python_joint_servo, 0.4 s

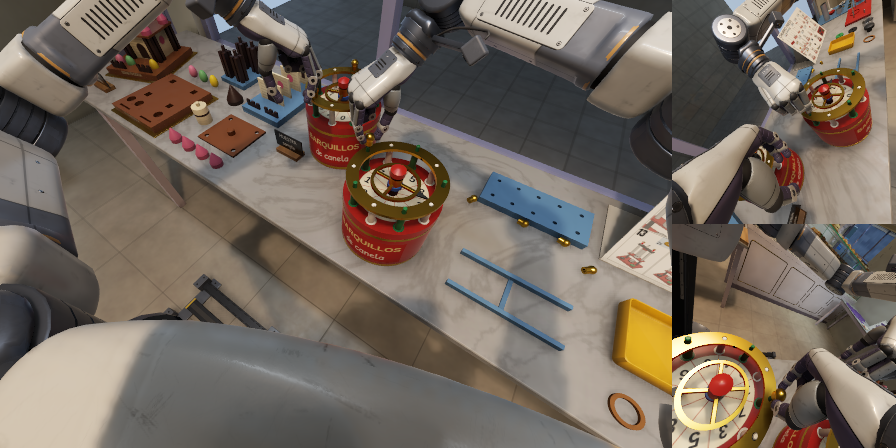R joints 100 10 -95 65 136 -79 -73, 530 64 224, 0 0 -100, -57 82 0, 6, tips 15 31 124, 16 59 125, 6 45 63, -10 43 56, -22 42 51. L joints 85 55 -63 96 104 -79 -23, 547 217 272, 0 0 -100, -42 91 0, 37, tips 15 -21 124, 24 -73 126, 6 -73 125, -10 -40 66, -21 -39 59. Torso joints 632. Camera 118 18 550, 53 14 -84, 26 -97 0
right.servo_j([1.747, 0.174, -1.662, 1.142, 2.370, -1.377, -1.278])
right.gripper.move(0.006)
right.move_thumb(0.015, 0.031, 0.124)
right.move_index(0.016, 0.059, 0.125)
right.move_middle(0.006, 0.045, 0.063)
right.move_ring(-0.010, 0.043, 0.056)
right.move_little(-0.022, 0.042, 0.051)
left.servo_j([1.482, 0.964, -1.102, 1.681, 1.822, -1.374, -0.401])
left.gripper.move(0.037)
left.move_thumb(0.015, -0.021, 0.124)
left.move_index(0.024, -0.073, 0.126)
left.move_middle(0.006, -0.073, 0.125)
left.move_ring(-0.010, -0.040, 0.066)
left.move_little(-0.021, -0.039, 0.059)
torso.move(0.632)

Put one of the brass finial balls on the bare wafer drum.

right.servo_j([1.747, 0.191, -1.662, 1.179, 2.346, -1.341, -1.279])
right.gripper.move(0.000)
right.move_thumb(0.016, 0.042, 0.121)
right.move_index(0.017, 0.048, 0.122)
right.move_middle(0.006, 0.045, 0.064)
left.servo_j([1.481, 0.964, -1.102, 1.680, 1.823, -1.373, -0.403])
left.move_index(0.024, -0.072, 0.126)
